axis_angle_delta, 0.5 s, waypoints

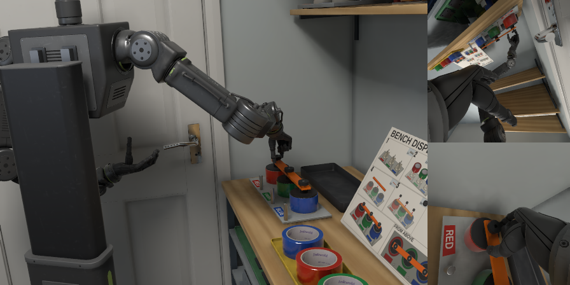R 469 -468 104, 0 0 -100, 97 -26 0, 30, tips 13 12 105, 13 73 105, 6 36 62, -8 34 55, -18 33 50. L 252 -72 204, 28 -39 88, -1 91 41, 81, tips 13 10 103, 18 -89 104, 3 -90 105, -11 -90 102, -24 -88 86. Base. Camera -1088 -735 607, 92 29 -27, 28 -96 -7

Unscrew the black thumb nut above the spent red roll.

right position: 1.2 1.3 0.0; rotation: 0.12 -0.33 0.94 0.2; gripper: 2.5; thumb: 0.0 0.0 0.0; index: 0.1 -1.0 0.0; ring: 0.0 0.0 0.0; little: 0.0 0.0 0.0
left position: 0.0 0.0 0.0; rotation: -1.00 -0.05 -0.02 0.1; thumb: 0.0 0.0 0.0
base: 0.0 0.0 0.0
